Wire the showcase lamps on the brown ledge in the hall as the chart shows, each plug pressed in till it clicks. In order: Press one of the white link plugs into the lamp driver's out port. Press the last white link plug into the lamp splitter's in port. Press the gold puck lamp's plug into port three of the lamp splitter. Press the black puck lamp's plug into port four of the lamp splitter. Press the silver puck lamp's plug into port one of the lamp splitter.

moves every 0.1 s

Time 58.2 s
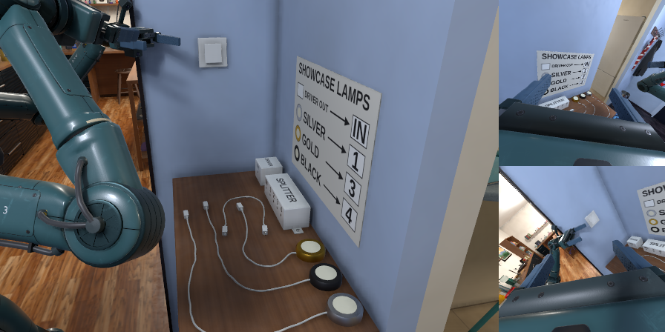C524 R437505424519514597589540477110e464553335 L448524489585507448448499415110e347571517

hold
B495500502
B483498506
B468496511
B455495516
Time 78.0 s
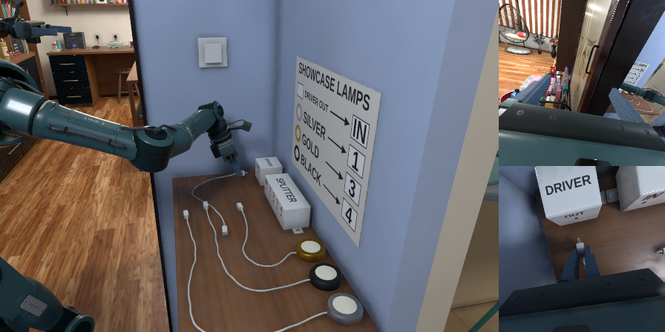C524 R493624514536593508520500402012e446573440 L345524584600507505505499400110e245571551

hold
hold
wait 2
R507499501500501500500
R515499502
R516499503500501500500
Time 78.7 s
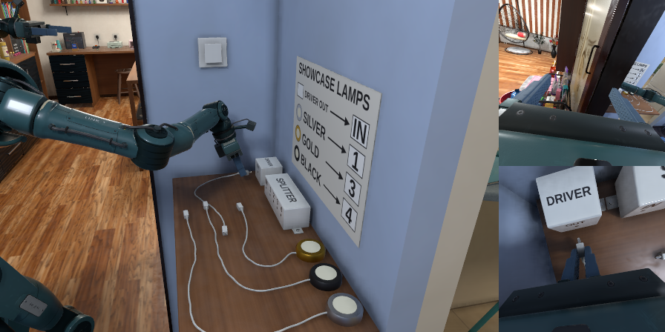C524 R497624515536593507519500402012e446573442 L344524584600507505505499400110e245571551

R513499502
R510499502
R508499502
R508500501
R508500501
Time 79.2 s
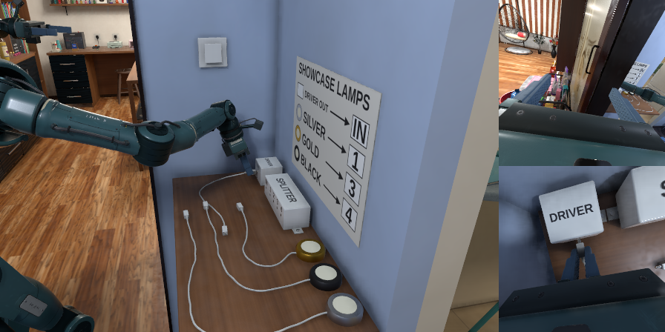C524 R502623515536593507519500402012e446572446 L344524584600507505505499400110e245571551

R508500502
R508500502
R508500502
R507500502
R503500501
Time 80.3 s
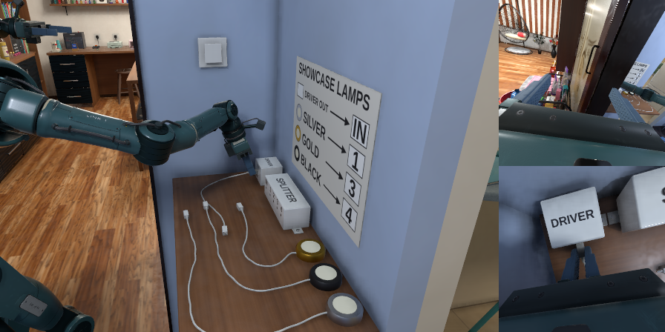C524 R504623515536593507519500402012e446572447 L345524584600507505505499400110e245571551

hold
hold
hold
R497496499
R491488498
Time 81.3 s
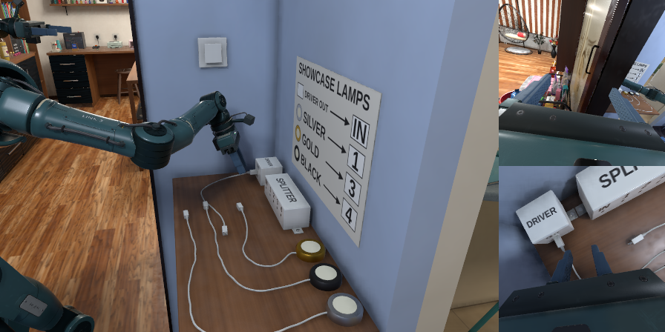C524 R496616504537593498494500400036e448570435 L344524584600507505505499400110e245571551

R492497455500532499500
R492498455499532499500
R491500455499532499500
R490502455499533499500
R490503455499533499500
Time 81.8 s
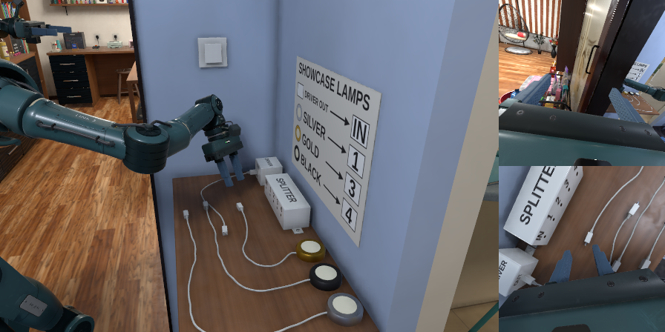C524 R491615478530592475435500424039e448566422 L344524584600507504505499400110e245571551

R490504455499532499500
R489505456499531499500
R490506460499529499500
R491506465499526500500
R492505472499521500500
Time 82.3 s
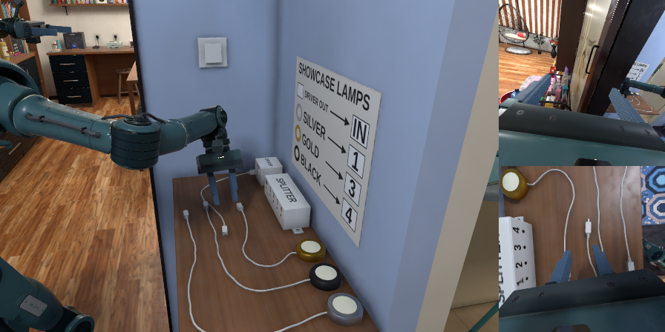C524 R486617458515591462406501466039e447558410 L344524584600507505505499400110e245571551

R494504479499515500500
R497502487499509500500
R499501494500504500500
hold
hold
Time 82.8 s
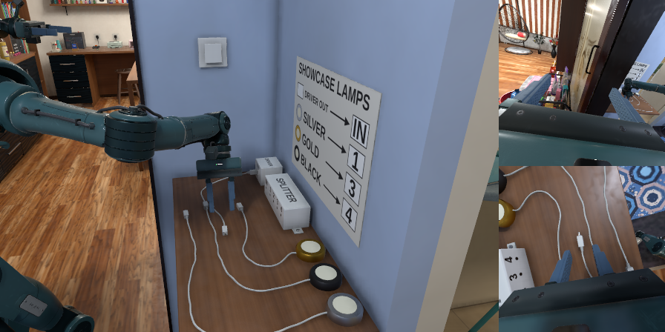C524 R483619450507591459401501486039e447554407 L344524584600507505505499400110e245571551

hold
hold
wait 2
R502508497500501501491
R503516494499501501484
R503520493
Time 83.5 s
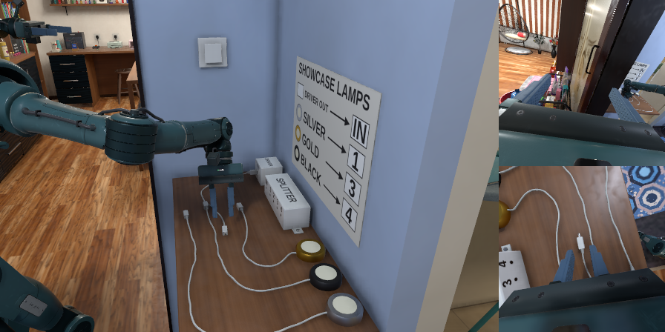C524 R484623449505591458401499486025e447555408 L344524584600507505505499400110e245571551

R503518493
R502514494
R501510495
R500508496
R500507497
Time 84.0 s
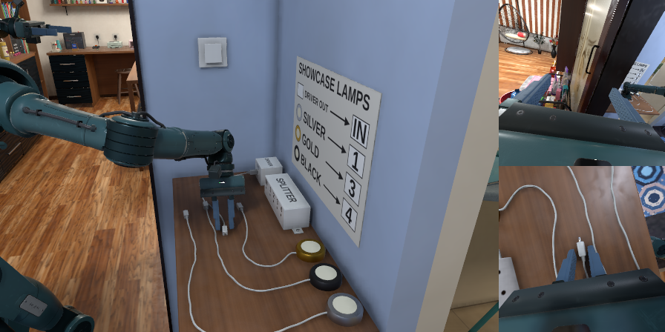C524 R485630446506591458401500486023e446556407 L344524584600507505505499400110e245571551

R500504498
hold
hold
R500502499500500500477
hold
hold
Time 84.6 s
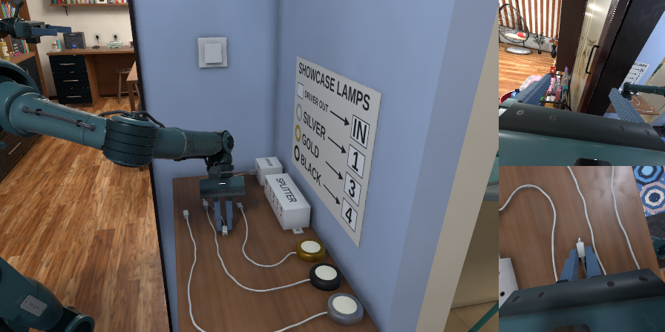C524 R485630446506591458401500486013e446556407 L344524584600507505505499400110e245571551

hold
hold
hold
R501492500
R502482502500497500500
R504475511500488500500
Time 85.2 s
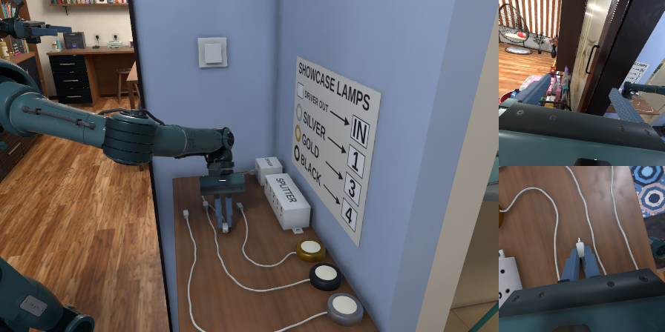C524 R485626446506591458401500485012e446554407 L345524584600507505505499400110e245571551

R506476520500479501500
R509483525500473501500
R510490526500469500500
R510494527500468500500
R509496528500468500500
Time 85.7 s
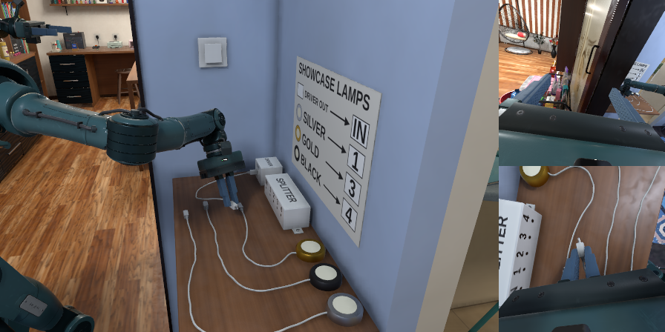C524 R490618458525591466421500439012e447556409 L344524584600507505505499400110e245571551

R509498528500468500500
R509500528500468501500
R508502529500468501500
R508504529501468500500
R508506529501468500500
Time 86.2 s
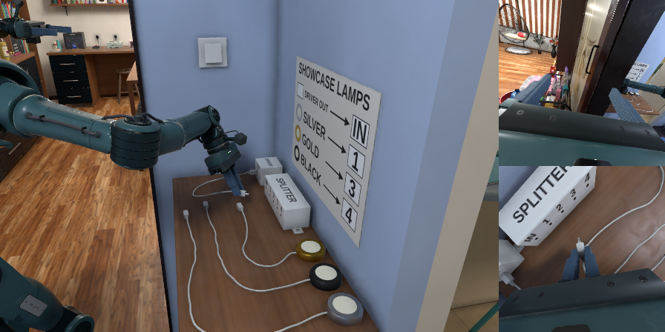C524 R495618474540591487469500405012e447559411 L345524584600507505505499400110e245571551

R507507528500468500500
R507508526500471500500
R509508523500475500500
R510508515500484501500
R510507508500493501500
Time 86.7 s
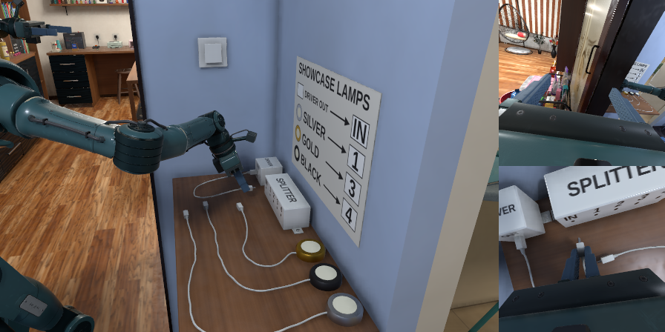C524 R499622486541591507517500401012e447563414 L344524584600507505505499400110e245571551

R507504503
hold
R500500500500500499500
hold
hold
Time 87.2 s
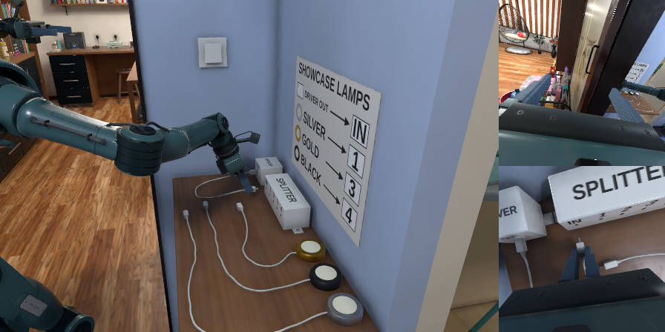C524 R501623487542591508518500402012e447564415 L344524584600507505505499400110e245571551

hold
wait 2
R505500500
R509500501
R510500502501499500500
R509501502
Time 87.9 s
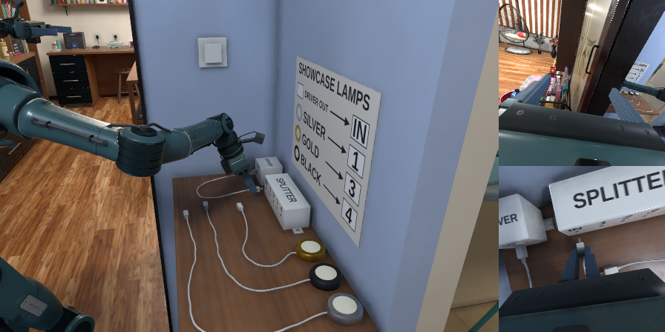C524 R505624487542591508519500402012e447565416 L345524584600507505505499400110e245571551

R508500502
R508500502
R508500501
R507500502
R509500502
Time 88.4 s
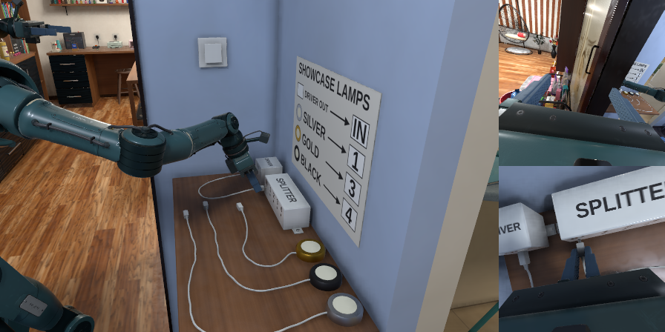C524 R508623488541591508519500402012e447567419 L344524584600507505505499400110e245571551

R510501502
R509502502
R508502501
R504502500
R501502500500500499500
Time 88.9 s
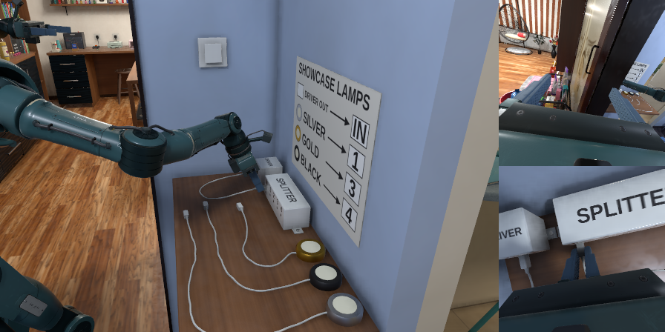C524 R509623488541591508519500402012e447567420 L344524584600507505505499400110e245571551

R500502500
R499502500
hold
hold
R499501499500500501515
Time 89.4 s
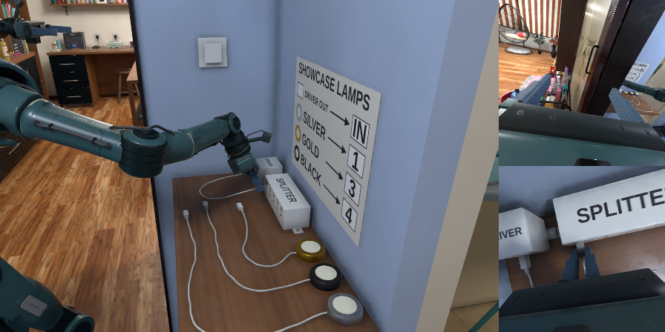C524 R509623488542590508519500402012e447567420 L344524584600507505505499400110e245571551

R499501499500500501514
R499501500
hold
R496495499
R490487497500499500500
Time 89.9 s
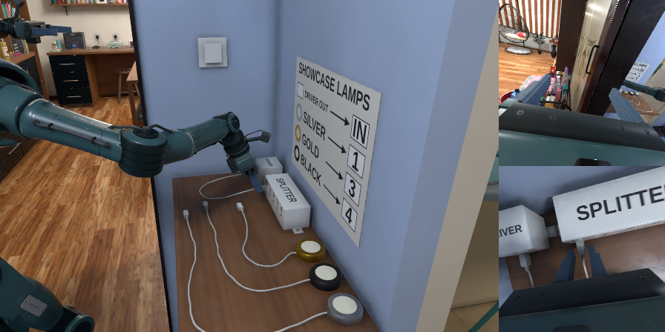C524 R508622488541591508519500402026e447566419 L345524584600507505505499400110e245571551

R487482494500492500507
R488483490500480500500
R490488487500471501508
R492493486500467501500
R493496487500465501500
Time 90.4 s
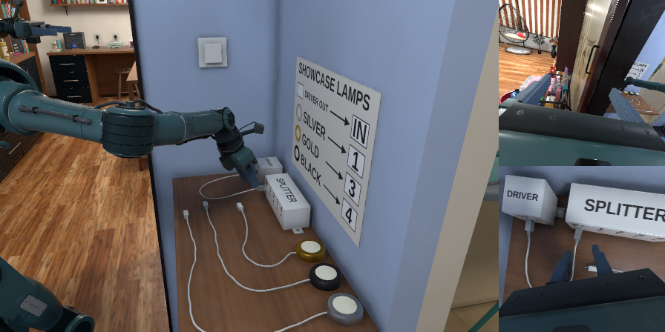C524 R502615482534590526560500420038e447551406 L344524584600507505505499400110e245571551

R494498486500465501500
R494500486500466501500
R493502485500466501500
R493503485500465502505
R492504485501465502500
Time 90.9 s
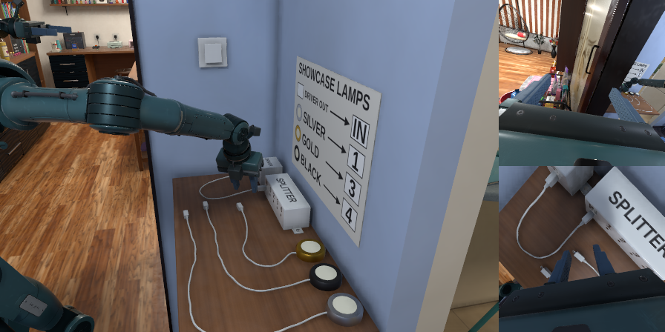C524 R499615475512590541596500471043e444539401 L344524584600507505505499400110e245571551

R492506485501465501500
R493507484501466501497
R493507486500470501500
R495505489500477500500
R496504493500485500500
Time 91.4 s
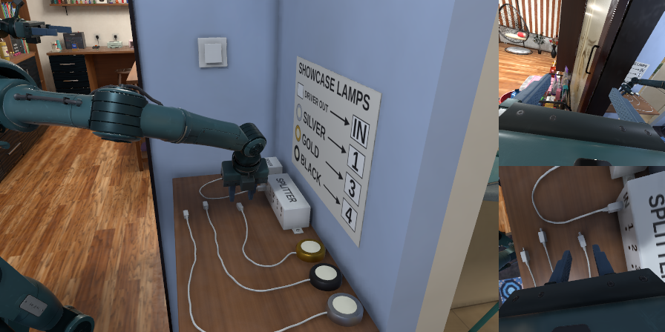C524 R496618467490590543597500523040e445543402 L345524584600507505505499400110e245571551

hold
hold
R500500500500500500500
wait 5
R500509505500498500493
R501518510500497500490
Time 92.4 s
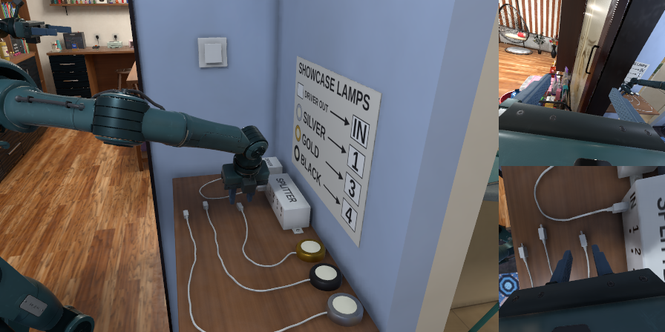C524 R495620468488590542596500527038e445545403 L344524584600507505505499400110e245571551

R500522512500497500500
R500520510500498500500
R499516508
R498512506
R499507503
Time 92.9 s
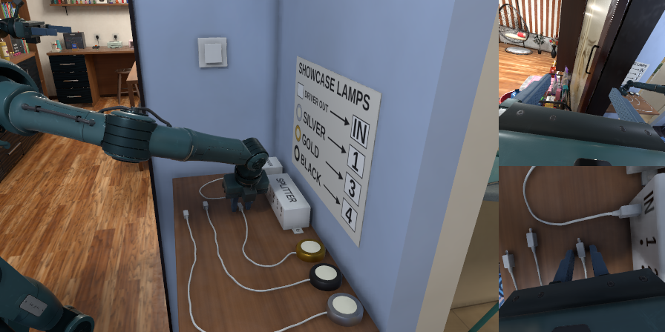C524 R495629472487590542596500529030e447554407 L344524584600507505505499400110e245571551

hold
R499506502500499500470
hold
hold
hold
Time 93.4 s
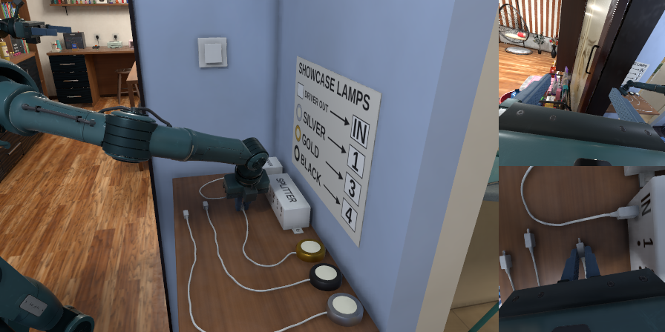C524 R496629473488590542595499530012e447554407 L344524584600507505505499400110e245571551

hold
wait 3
R496495500499500502500
R497485499499502502500
R503478497500512500500
R505479494500523499500
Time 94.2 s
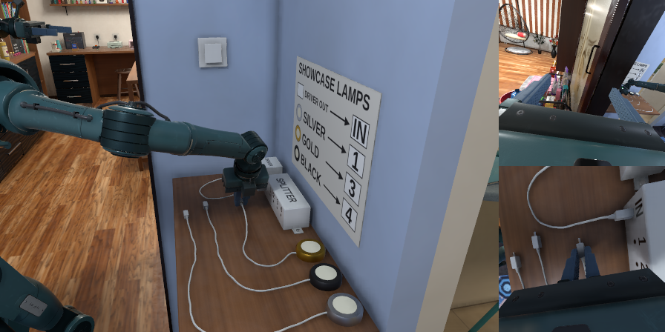C524 R496624472490590542597500523012e446549405 L345524584600507505505499400110e245571551

R506486492500529499500
R507493491500531500500
R507497492500532500500
R507498491500532499500e495481494
R507499490500533499500
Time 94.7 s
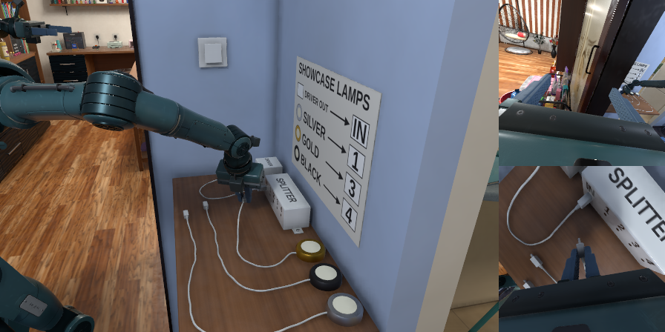C524 R499620468515590541594500466012e443535400 L345524584600507505505499400110e245571551

R507500490500533499500
R506501489500533499500
R507501490500533499500
R506502489500533500500
R506503489500533500500
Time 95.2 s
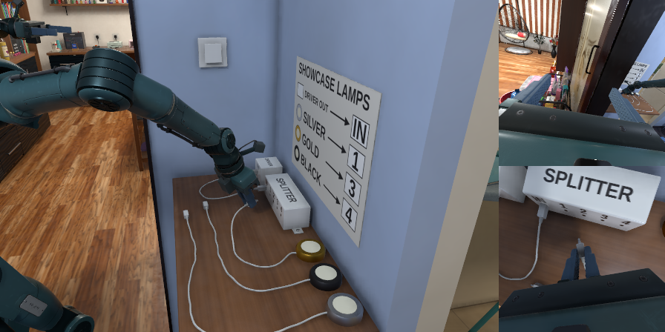C524 R502620462535590525558500419012e443528402 L344524584600507505505499400110e245571551

R507504489500532499500
R508505490500529499500
R510506494500520499500
R512506499500510500500
R508504500
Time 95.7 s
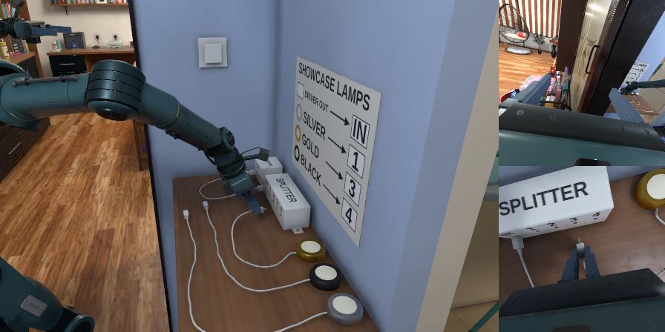C524 R506623458543590509521500402012e445534404 L344524584600507505505499400110e245571551

hold
hold
hold
hold
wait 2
R504499502
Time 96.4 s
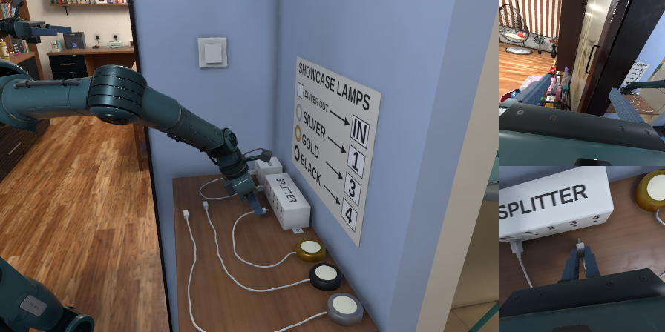C524 R508623458543590508520500402012e445535404 L344524584600507505505499400110e245571551

R508499504
R510500504
R510500503500501499500
R508499502
R507499502
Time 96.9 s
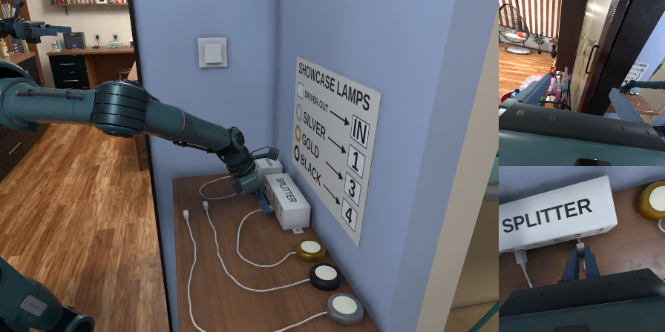C524 R513623460543590508519500402012e446541404 L344524584600507505505499400110e245571551

R507500502
R508500502
R508501502
R509501502
R509501502
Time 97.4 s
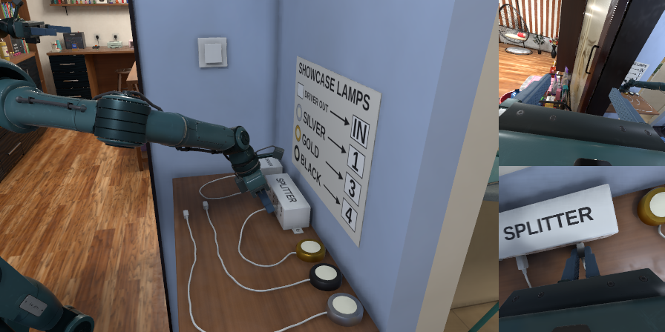C524 R515623460542590508518500402012e446546404 L344524584600507505505499400110e245571551

R507501502
R504501501
R501501501
R500501501
R499501501
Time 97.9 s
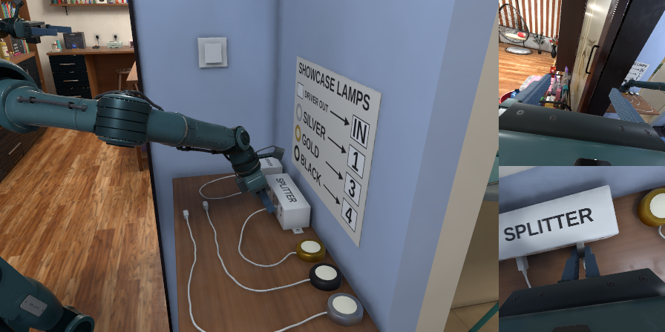C524 R515623460543590508519500402012e446546404 L344524584600507505505499400110e245571551

hold
hold
R499501500500500500515
R499501500500500500514
R499500500
